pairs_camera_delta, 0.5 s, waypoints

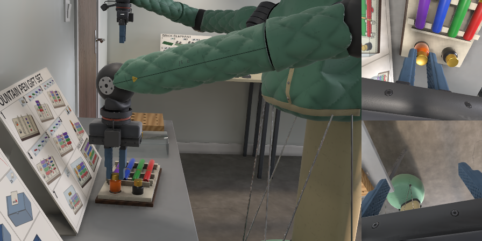R -255 -355 1787, -5 97 25, -8 -25 96, 110. L -149 120 934, -5 97 25, 100 6 -3, 17. Camera 422, 5 -97 -25

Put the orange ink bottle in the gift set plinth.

R: position x=+0 y=+0 z=+0 | L: position x=+0 y=+11 z=+3 rotation rx=+0.0 ry=+0.0 rz=+0.2 grip=-17
